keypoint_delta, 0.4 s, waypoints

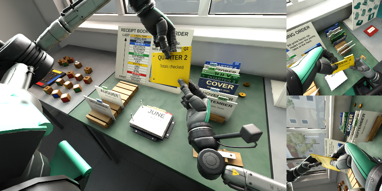R 92 265 312, -46 -43 77, 65 42 63, 0, tips 15 38 125, 24 52 126, 7 53 126, -10 40 66, -21 39 60. L 57 207 386, 10 80 -59, -64 -40 -66, 0, tips 15 -40 124, 24 -52 125, 6 -53 125, -10 -43 56, -22 -42 51. Base. Head 38 36. Camera 1239, -8 70 71, 99 12 0

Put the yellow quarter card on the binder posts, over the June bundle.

R499502500t503524489i496488494m499489493r500500495l502500495 L499493504498498498504502504t500501500i500499499m500499500r501501500l500500500 B500500500
